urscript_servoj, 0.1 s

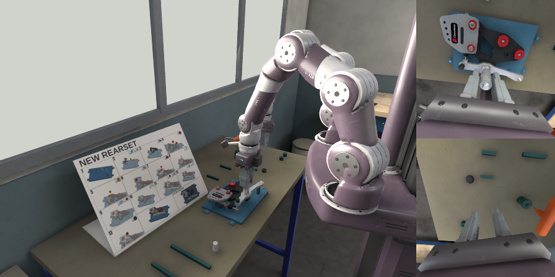R joints 30 15 37 105 0 23 60, 341 -350 100, 0 0 -100, 100 0 0, 33. L joints -34 19 32 104 0 25 -165, 344 -3 104, 0 0 -100, -32 -95 0, 30. Torso joints 733. Base. Camera 216 825 623, 29 -87 -39, -95 -32 0
servoj([0.5217, 0.2538, 0.6511, 1.8411, 0.0015, 0.3963, 1.0451]) # right
rq_move(167) # right
servoj([-0.5933, 0.3339, 0.5567, 1.8234, -0.0015, 0.4288, -2.8713]) # left
rq_move(174) # left
set_torso([0.733])
set_base([0.000, 0.000, 0.0000])

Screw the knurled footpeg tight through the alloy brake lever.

servoj([-0.5921, 0.3336, 0.5569, 1.8220, 0.0007, 0.4317, -2.4731]) # left
set_base([0.000, 0.000, 0.0001])
